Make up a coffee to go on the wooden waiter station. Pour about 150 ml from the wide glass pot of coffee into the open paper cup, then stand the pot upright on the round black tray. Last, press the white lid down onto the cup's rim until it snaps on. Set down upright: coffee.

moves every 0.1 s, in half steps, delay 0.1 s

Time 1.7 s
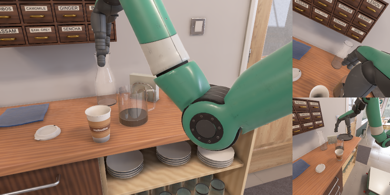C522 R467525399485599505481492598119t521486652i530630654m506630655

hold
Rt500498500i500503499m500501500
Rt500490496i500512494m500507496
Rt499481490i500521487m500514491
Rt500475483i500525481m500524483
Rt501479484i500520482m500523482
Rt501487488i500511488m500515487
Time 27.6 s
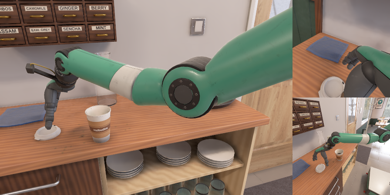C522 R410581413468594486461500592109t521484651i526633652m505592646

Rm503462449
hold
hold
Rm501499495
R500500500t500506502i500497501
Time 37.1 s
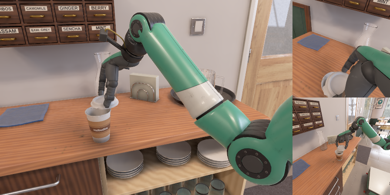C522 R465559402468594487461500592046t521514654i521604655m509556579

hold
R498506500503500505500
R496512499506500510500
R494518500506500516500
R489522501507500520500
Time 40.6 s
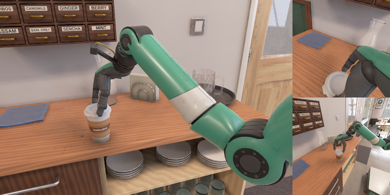C522 R458567403469594487461500592051t522510654i522608655m509556579

Ri500504500m500500507
Rm500500507
Rm500499506
Rm500499506
R500494500
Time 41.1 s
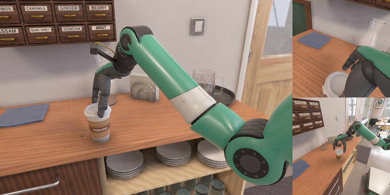C522 R458567403469594487461500592062t521502654i521614655m509555590

R500482500
R506466501500500502500
R515450506496500507500
R528444513495500513500
R543448519491500518500
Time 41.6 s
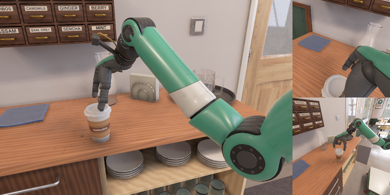C522 R460559404465592485461500592062t521502654i521614655m509554593

R543460517491500518500
R532474512495500513500
R516488508496500507500
hold
R500498500
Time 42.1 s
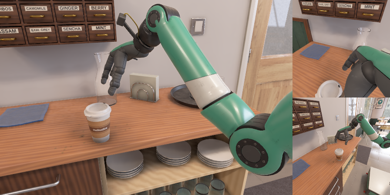C522 R468550408454586480461500592062t521502654i521614655m509554593

hold
hold
hold
hold
hold
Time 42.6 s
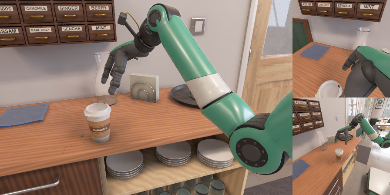C522 R468550407454586480461500592062t521502654i521614655m509554593

hold
hold
hold
hold
hold
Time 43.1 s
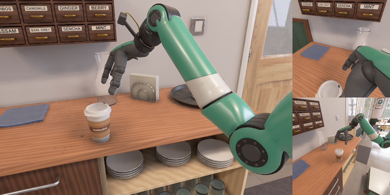C522 R468550407454586480461500592062t521502654i521614655m509554593

hold
hold
hold
hold
hold
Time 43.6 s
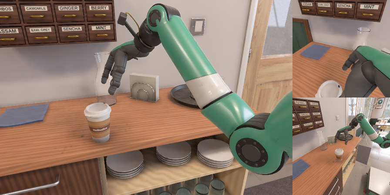C522 R468550407454586480461500592062t521502654i521614655m509554593

done
